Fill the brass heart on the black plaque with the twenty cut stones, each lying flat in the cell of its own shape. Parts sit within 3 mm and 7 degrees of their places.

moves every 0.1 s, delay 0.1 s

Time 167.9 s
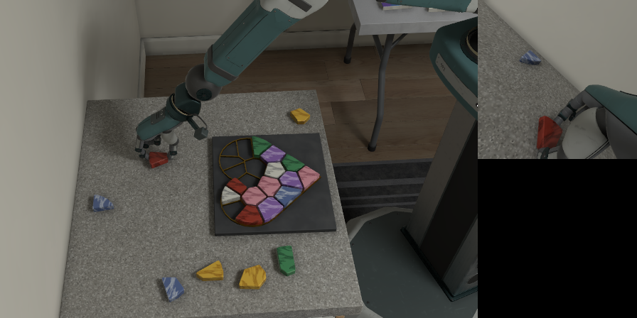C550 R451760470500600497400500500024t515520624i515573625m506544563e541645477

R500494501494508500500
R502485499
R512481490501496498500
R523482479504491495500
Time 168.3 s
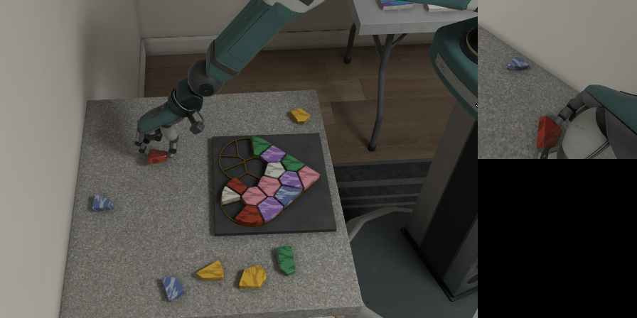C550 R452756469499600490401500510024t515520624i515573625m506544563e542642477

R535483467505487492500
R542485460506484491500
R546491457506483490500
R547497456506482490500
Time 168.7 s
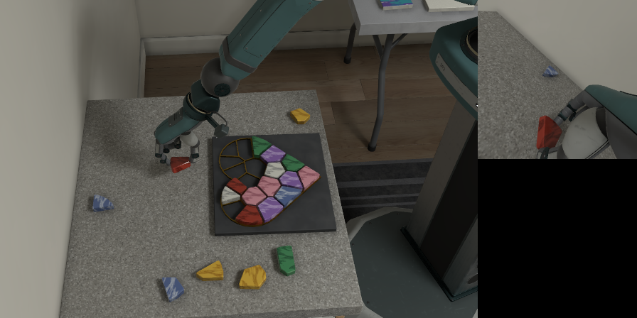C550 R467750456511599499401511491024t515520624i515573625m506544563e547630471

R547501455506481491500
R546502455506480491500
R540505461505483492500
R532507469504486494500
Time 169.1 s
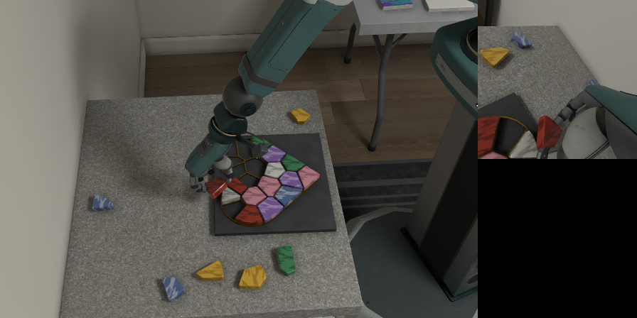C550 R487749439522597512409524467024t515520624i515573625m506544563e552623461

R518506482502492497500
R507503492
hold
R500501499500500499500
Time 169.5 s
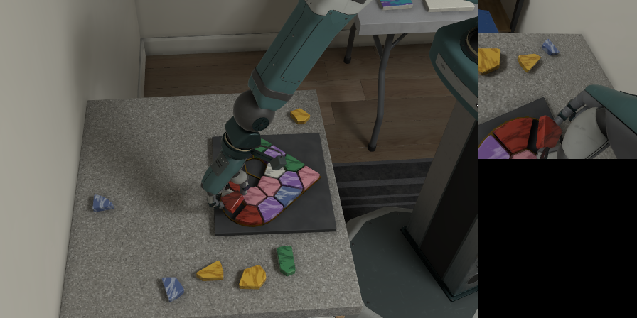C550 R493751433524596517413529459024t515520624i515573625m506544563e554622456

hold
hold
R501504500501498500500
R501506500501496501500
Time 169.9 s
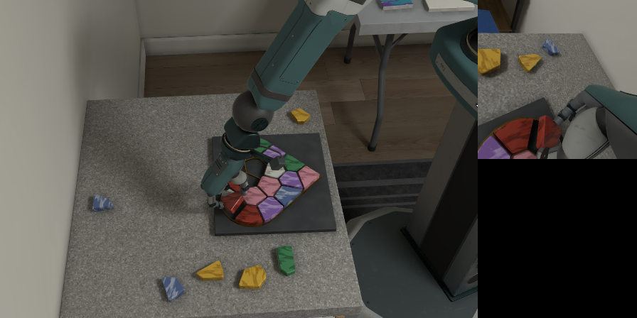C550 R493751433524595517414529459024t515520624i515573625m506544563e554622456

R500508500501496501500
R500508500
R500508500
R500507500
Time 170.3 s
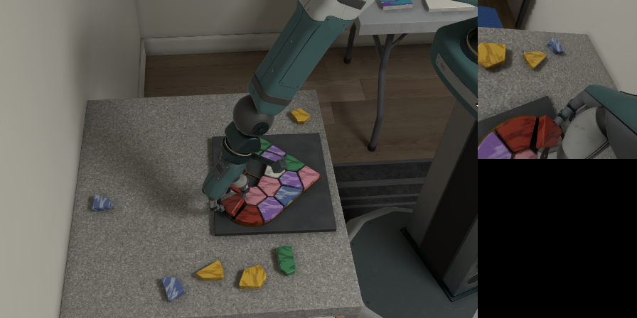C550 R493754433523595519415529456024t515520624i515573625m506544563e553624455

R500505500
R499504500
R499503500
R499502500
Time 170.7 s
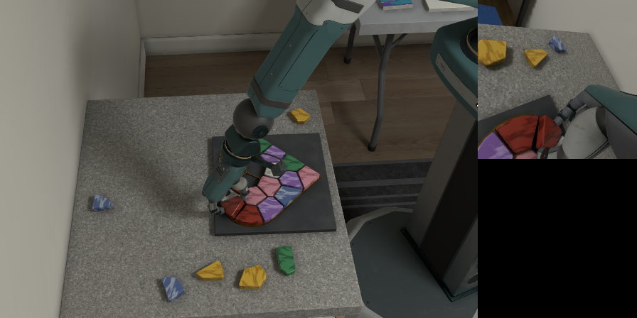C550 R493756433523595519415529456024t516519624i515573625m506544563e552626455

R499502500t499511498m500501500
hold
hold
Rt500509499i501493499
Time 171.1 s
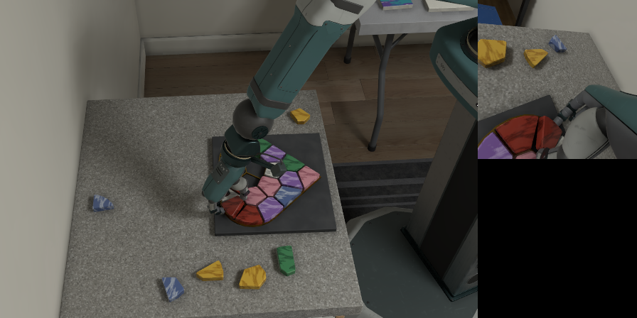C550 R493756433523595519415529456025t515519624i515572625m506545563e552626455

R500500500t500503500i500498500
R500499500t500499500i500501500
R500498500t500497500i500503500
R500493500t500495500i500505500
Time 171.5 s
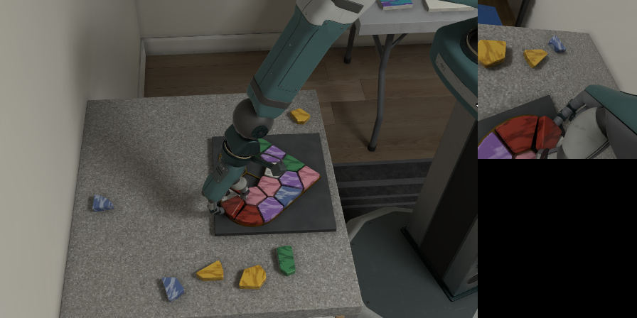C550 R493756433523595519415529456027t515517625i515574625m506545563e552626455

R500488500
R500485500t500498500i500504500m500499504
R502486498499501500500m500498507
R510493489497504502500m500498507
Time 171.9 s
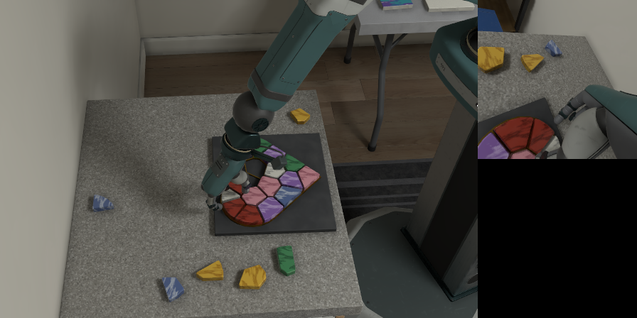C550 R493750433523596519415529456033t515514625i515578625m506545565e554622456

R521502479494507504500m500499507
R532507469490510506500m500500505
R539507462486512506500
R542505458483512507500
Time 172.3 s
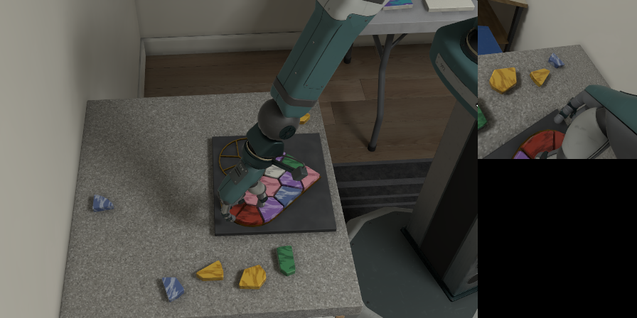C550 R503751422518598506409519463032t515514624i515579625m506543573e558618452

R542504459481511507500
R537510465482509505500
R529516472485507504500
R517514483491504502500
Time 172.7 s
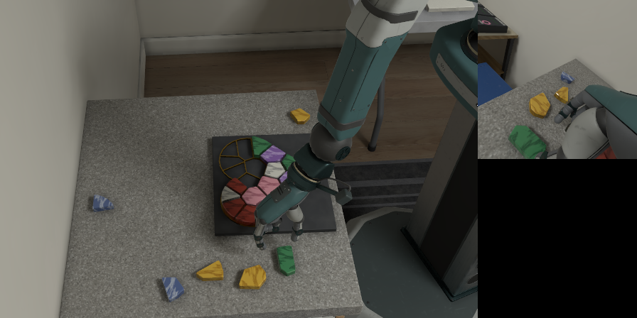C550 R518753406508597479403503475033t515514624i515579625m506543574e563618443

hold
R501502498499500500500
R500501499
R500502499t500505500i500495500
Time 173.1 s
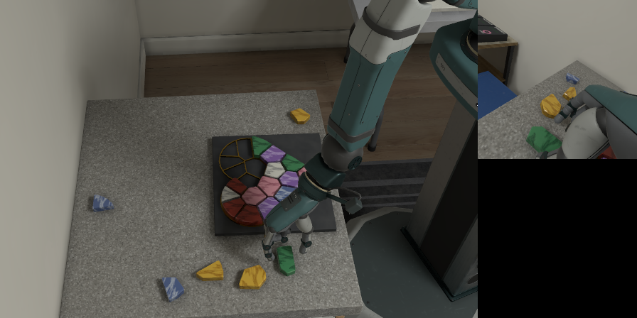C550 R520756403506596473403500477033t515514624i515579625m506543574e563621439

R500504499
R500507500t500505500i500495500
R500509500t500505500i500495500
R500511500t500504500i500495500
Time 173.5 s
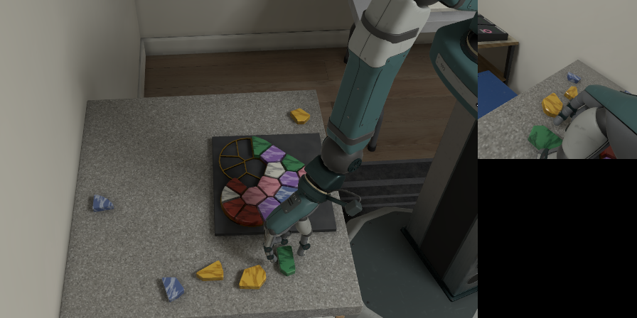C550 R521757403506596474403500477026t515518625i515574625m506543574e562622439

R500510500t500504500i500495500
R500509500t500504500i500495500
Rt500505500i500495500
Rt500505500i500495500
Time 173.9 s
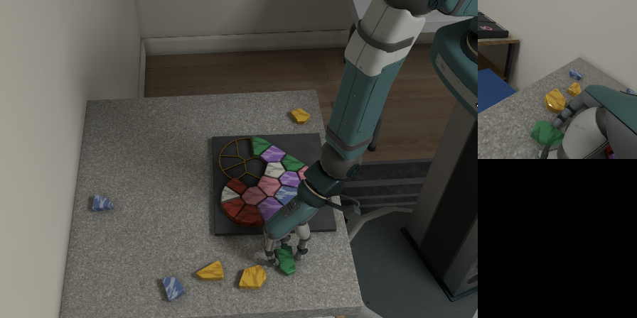C550 R521761402506596474403500476018t515523625i516569626m506543574e561626438

Rt500502500i500497500
R500501501501499500500t500504499i500496499
R500502500504495501500t500508498i501492498m500500498
R500502498508490503500t500511497i501489497m500500497
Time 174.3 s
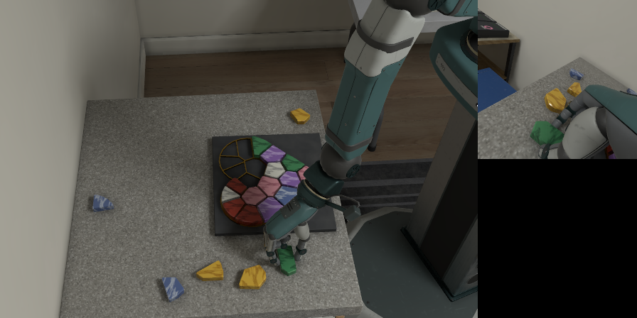C550 R521761403507597475403500475016t515524625i515567626m506543574e561626438

R500501497511484505500m500500497
R500501497513480506500t500511497i501489497m500500497
R501501497514479507500m500500497
R502501497513478507500t501511498m500500497
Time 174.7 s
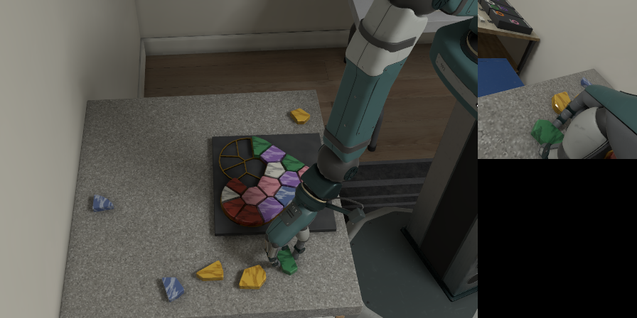C550 R520761402503600492412499453014t515526624i515566625m506543570e562625437

R502501497512478509500
R502501498511479509500m500500497
R503502498509482509500
R502500499507486507500
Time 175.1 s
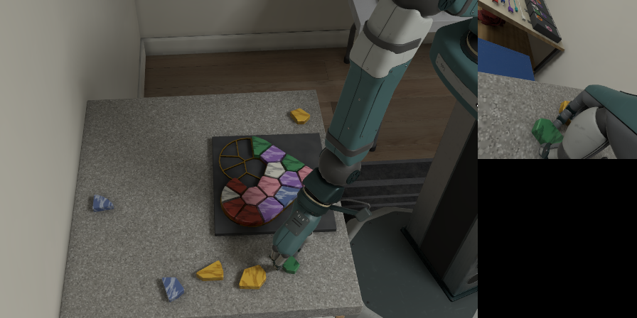C550 R521761402491599509430500428014t516525624i515566625m507544567e563624436

R502493500504492504500m500500497
R500484502
R495475516501504498500
R488471533502509495500t500511497m500501499
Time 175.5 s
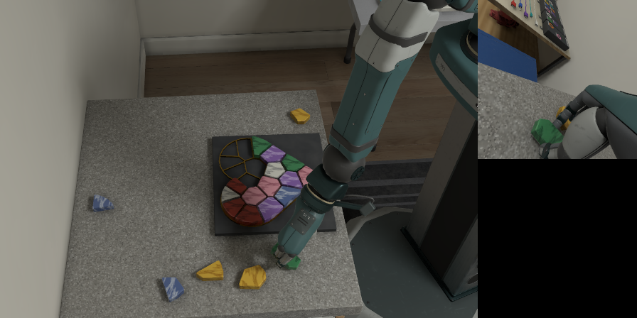C550 R521756403485598513437500422014t516525624i515566625m507544564e565622436

R482480549503514492500
R479493560503517490500
R477500565503519490500
R476501567503519490500
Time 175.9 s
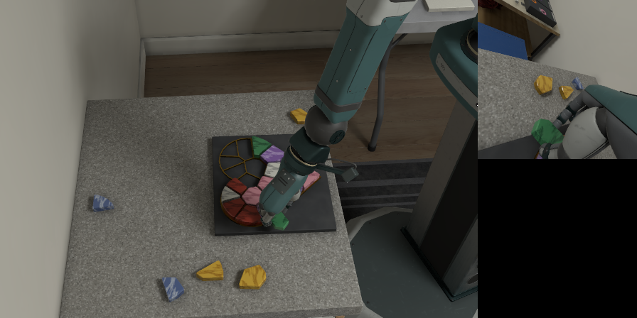C550 R514749424499598518423511437015t515526624i515566625m507544563e564613448

R476501569503519490500
R476501570502520490500
R476502570501521490500
R477502568501520490500
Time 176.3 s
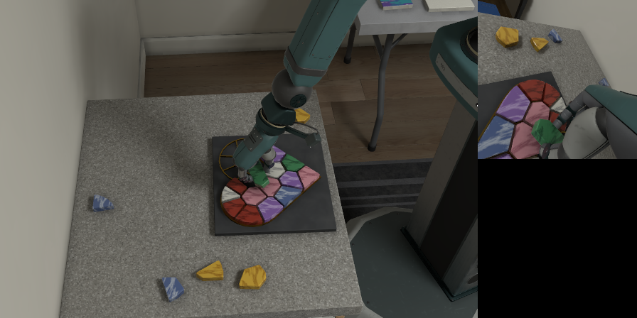C550 R506749451519596518411525461015t515526624i515566625m507545563e559613462

R480505561501517491500
R484508549500513493500
R491507529500507496500
hold
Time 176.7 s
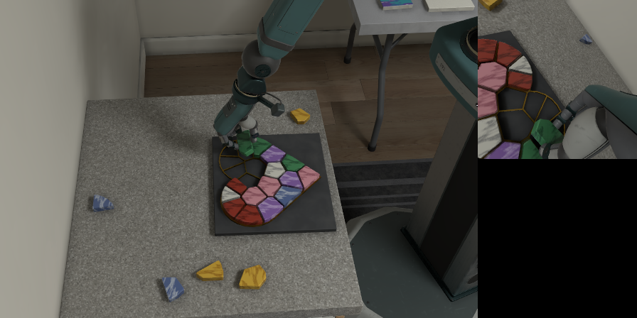C550 R500751472534593513408536481015t515526624i515566625m507545563e554617476

hold
R500501501500500501500
hold
hold
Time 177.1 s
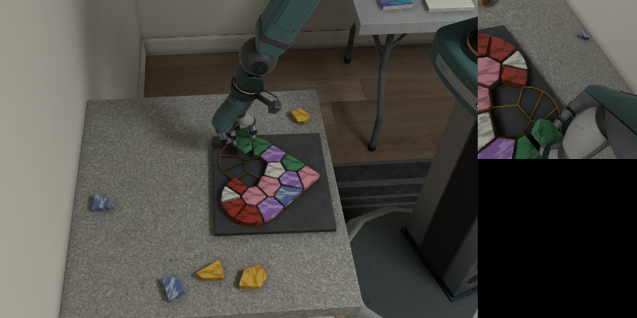C550 R499751474534593513408536482015t515526624i515566625m507545563e553617477

R500503500500501500500
R500506499
R500508500500501499500
R500508500
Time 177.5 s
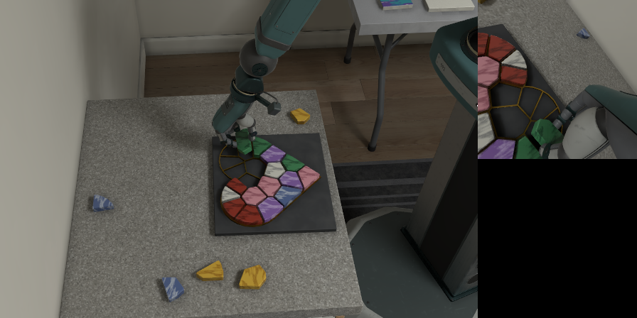C550 R499753473534593512408536483015t515526624i515566625m507545563e553618477

R500507500
R500507500
R500506500
hold
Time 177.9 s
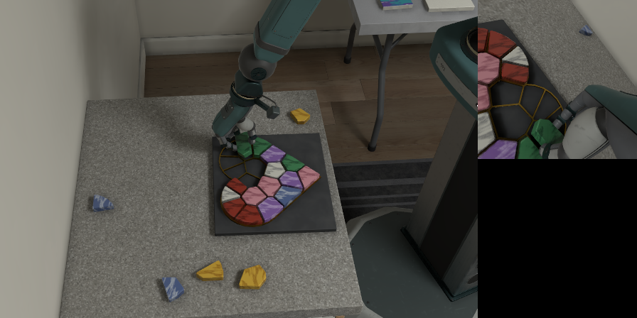C550 R499756474535593512408536483015t515526624i515566625m507545563e551620477

R499502500
R499502499
R499502499
hold
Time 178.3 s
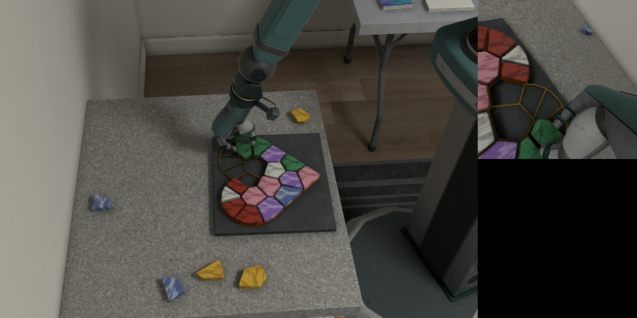C550 R499756473535593512408536483015t514525624i515566625m507545563e551621477

hold
Rt501506499i501495499
R499500500t500501500i500501500
R499499500t500498500i500502500
R500497500t500496500i500504500
R500493500t500490500i500511500m500499503
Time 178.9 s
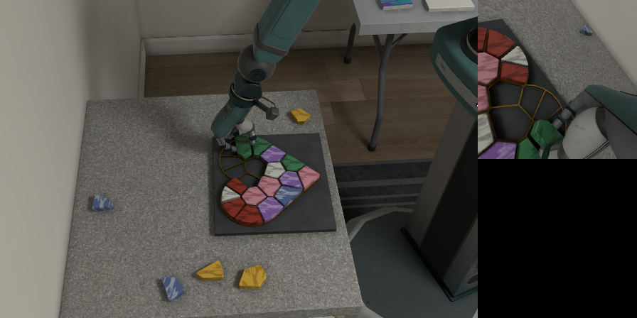C550 R499756473535593512408536483018t514523624i515568625m507545563e551621477

R500489500t500487500i500514500m500500506
R500486500t501491500i500511500m500498507
R501485498t501496500m500499507
R501491485499501500500m500500505
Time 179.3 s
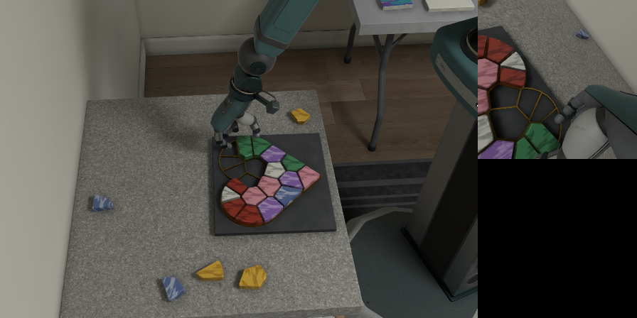C550 R499750473534593512408536483035t515512624i515581625m507543569e553618477

R502499469498501500500m500501504
R502503452497502499500
R502502442496502499500
R503501438496503499500
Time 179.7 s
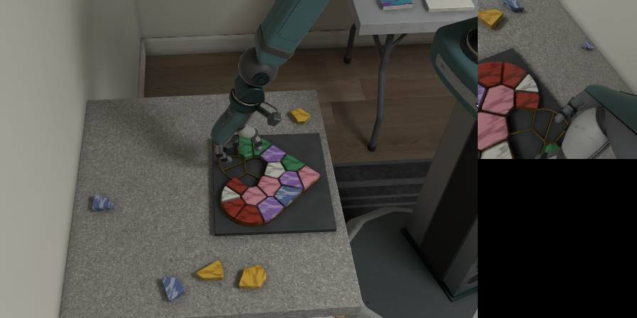C550 R499749459535593508408536484036t515512624i515581625m507544574e554616471

R503501437496503499500
R503502436496503499500
R503501436496503499500
R503501436496504499500
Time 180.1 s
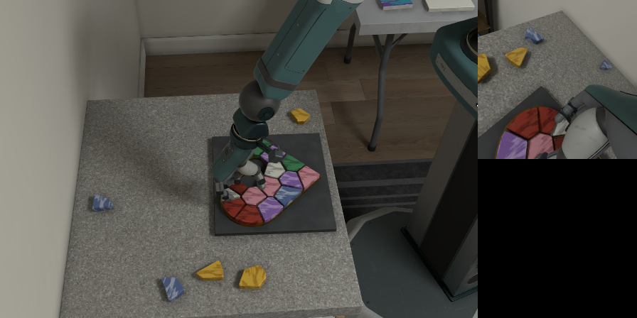C550 R500749433537593501408537485036t515512624i515581625m507544574e556619458

R504502437495504499500
R504508437495505499500
R504513439495505499500
R503512447496504500500
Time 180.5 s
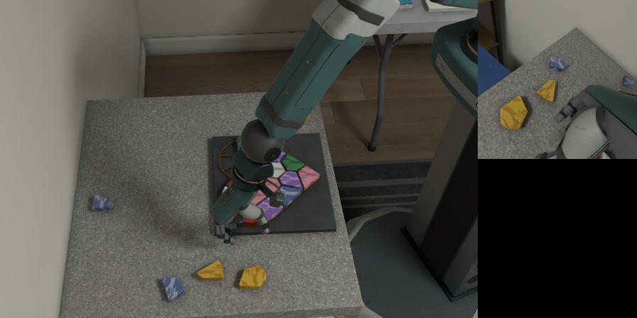C550 R501751406539592493408538488036t515512624i515581625m507544574e557624446

R502506459496503500500
R501502476
R501501491499501500500
hold
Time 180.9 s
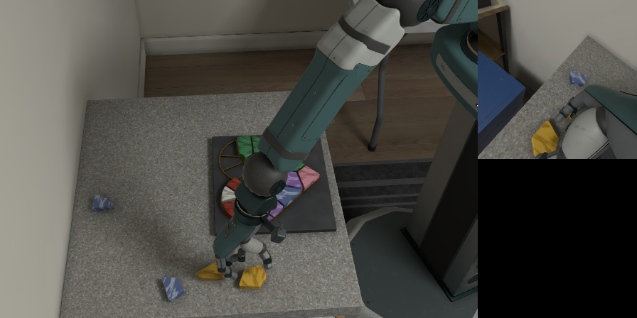C550 R502753392539591488408538490036t515512624i515581625m507544574e558631437

hold
R501506501
R501511501
R500513501
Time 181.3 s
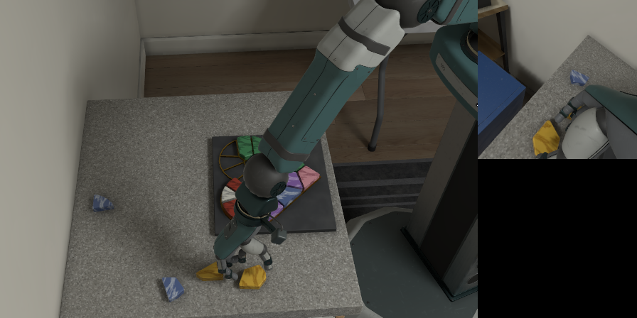C550 R502754392539591488408538490036t515512624i515581625m507544574e558631437

R501511500500499501500
R508506495502491501500
R516503490505481501500
R518501489507473502500
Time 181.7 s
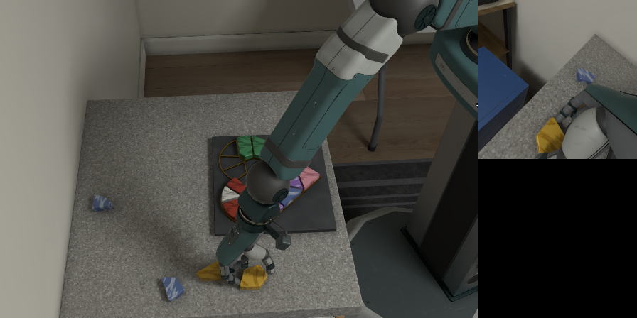C550 R504758391539592493409537483036t515512624i515582625m507544574e558633436

R518501493507470503500
R518501497507467504500
R518501500507466504500
R518500503507466505500
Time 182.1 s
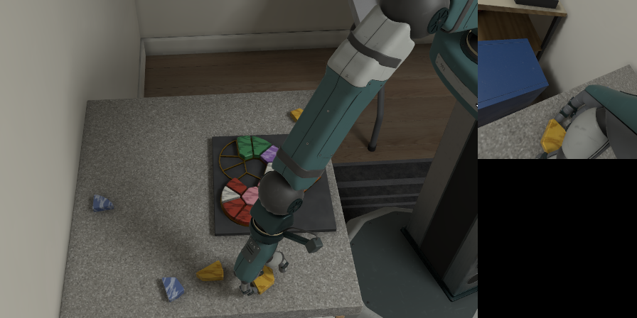C550 R511758389532593519422537449036t515512624i515582625m507544574e561632433

R518501506506467505500
R517501510505470506500
R515501511504475505500
R509499507503485503500
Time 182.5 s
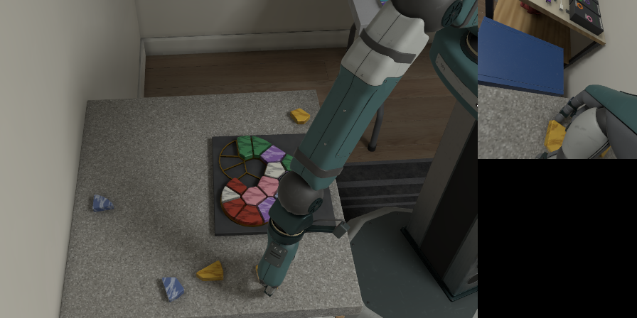C550 R518758393511592537449537422036t515512624i515582625m507544574e564628431

R503496502501494501500
R500491500
R500488501500500501500
R498492501496499505500
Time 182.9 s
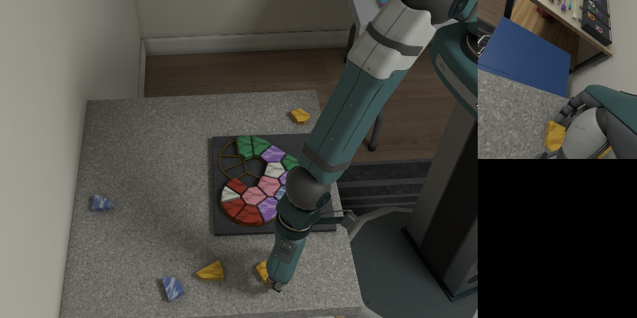C550 R519755394505592539456537418036t515512624i515582625m507544574e566625432

R497500502493497511500
R495504503489496517500
R495505503487495521500
R495505503488496520500
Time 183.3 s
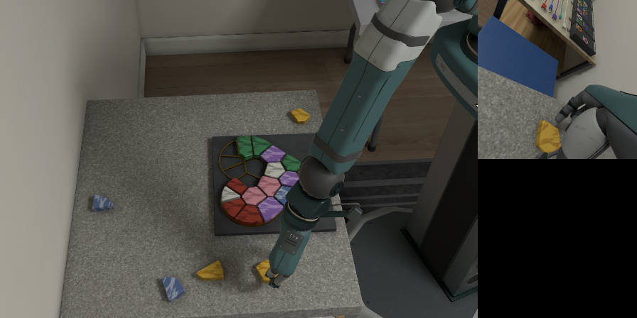C550 R517754395487595528455519413036t515512624i515582625m507544574e567622433

R496505503490498516500
R497504502494499509500
hold
hold
